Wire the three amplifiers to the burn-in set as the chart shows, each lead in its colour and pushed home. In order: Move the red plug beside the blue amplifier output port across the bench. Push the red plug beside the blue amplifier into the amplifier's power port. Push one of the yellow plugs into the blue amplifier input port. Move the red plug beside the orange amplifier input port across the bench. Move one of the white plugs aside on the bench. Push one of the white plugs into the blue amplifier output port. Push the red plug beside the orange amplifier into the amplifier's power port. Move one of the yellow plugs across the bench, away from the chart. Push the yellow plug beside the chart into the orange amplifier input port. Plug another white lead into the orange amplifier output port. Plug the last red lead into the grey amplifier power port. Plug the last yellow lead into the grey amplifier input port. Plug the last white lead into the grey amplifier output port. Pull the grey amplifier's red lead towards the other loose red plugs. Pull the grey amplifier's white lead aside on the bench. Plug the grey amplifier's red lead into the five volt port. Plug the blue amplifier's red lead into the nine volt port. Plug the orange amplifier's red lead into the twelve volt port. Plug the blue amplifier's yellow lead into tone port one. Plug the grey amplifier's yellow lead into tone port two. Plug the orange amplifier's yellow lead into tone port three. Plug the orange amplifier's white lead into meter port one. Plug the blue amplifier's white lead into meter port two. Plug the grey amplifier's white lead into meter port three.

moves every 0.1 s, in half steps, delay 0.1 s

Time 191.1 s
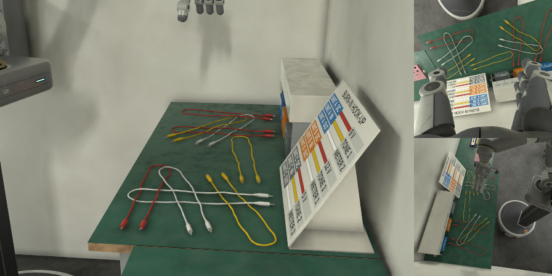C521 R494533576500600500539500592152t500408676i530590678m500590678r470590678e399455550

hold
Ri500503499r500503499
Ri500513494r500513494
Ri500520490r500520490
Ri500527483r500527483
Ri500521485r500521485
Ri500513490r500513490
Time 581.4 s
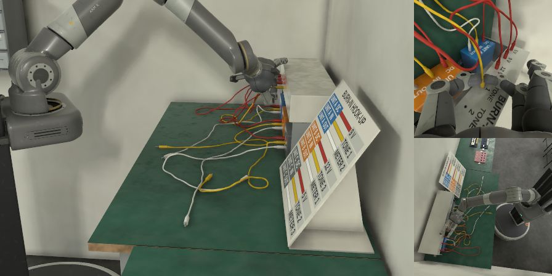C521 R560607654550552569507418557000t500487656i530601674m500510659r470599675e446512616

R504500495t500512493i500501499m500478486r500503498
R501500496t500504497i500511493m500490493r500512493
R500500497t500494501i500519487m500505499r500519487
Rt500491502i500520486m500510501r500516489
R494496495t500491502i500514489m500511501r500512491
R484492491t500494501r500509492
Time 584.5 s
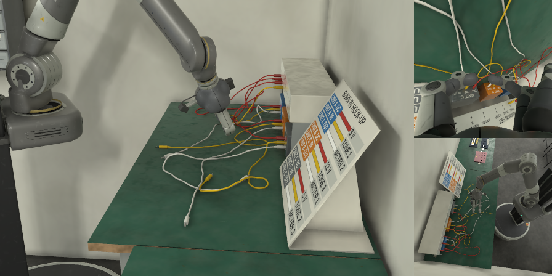C521 R513618588527584546464464586020t500478658i530625657m500520660r470621660e426490571

R488514453492490497500e491506446
R486516452492490497500e489508444
R482518447492488497500e489510439
R482518441491486496500e485510436
R483518440491486496500e482514434
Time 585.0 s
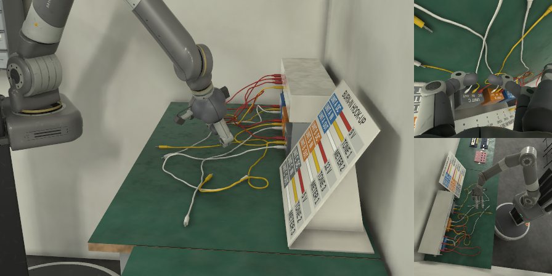C521 R509622573526587543453473584020t500478658i530625657m500520660r470621660e423492555

R481520433490486493500e477518430
R479524424489484492500e472522424
R478524423489484492500e471526423
R478524426490484493500e469528429
R480520437492486494500e469526439
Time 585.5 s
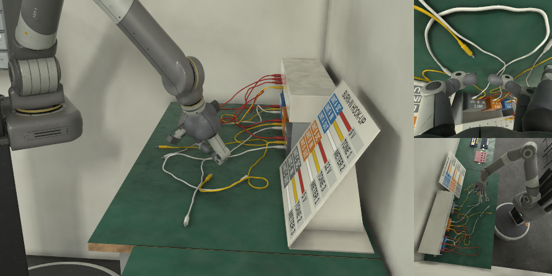C521 R504629553526589538439485578020t500478658i530625657m500520660r470621660e416497535

R484516451494490495500e473522452
R489512464495492496500e481516466
R494508481497496498500e489510482
R497502490498498499500e493504492
Re498500499
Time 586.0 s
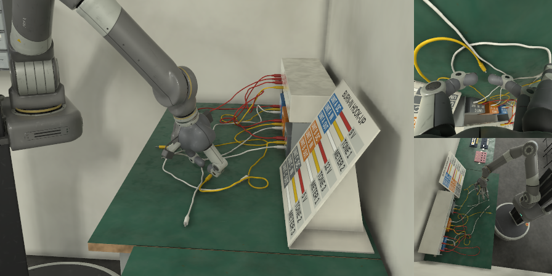C521 R500632543527589536432491573020t500478658i530625657m500520660r470621660e410503523

hold
hold
hold
hold
R502508501e500506493
R502516501e502514484
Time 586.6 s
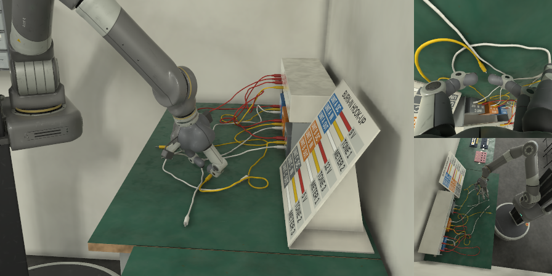C521 R500632542527589536432491573020t500478658i530625657m500520660r470621660e409503522

R502522501e503520480
R502524501e504522475
R502522501e502520477
R500518500e502516484
R500512500e502510491
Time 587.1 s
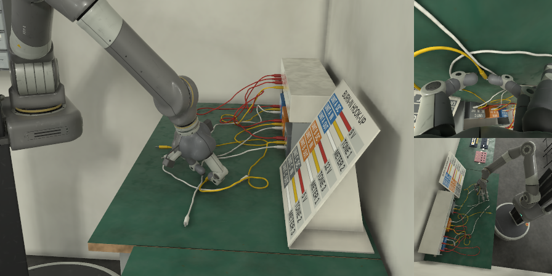C521 R501638543527589536432491573020t500478658i530625657m500520660r470621660e410508517

R499508502e502506497
Re501502498
hold
hold
Rt500500501
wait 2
Rt500504500m500495500r500504496
hold
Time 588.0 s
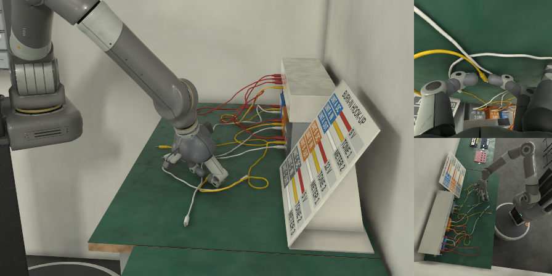C521 R501639543527589536432492573019t500478658i530625657m500520660r470621660e411509515

Rt500504500m500495500
Rt500504500m500495500
Rm500495500
Rt500503500m500495500
Rt500504500m500500499
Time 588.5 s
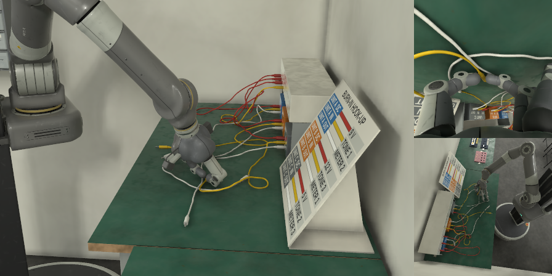C521 R500640543527589536432491573009t500483658i530625657m500515661r470620661e411509515

Rt500501499m500496498r500504496
Rt500502499i500497503m500493497r500503498
Ri500495504r500502498
R501500498t500501499r500501499
R500496497t500502499r500499501
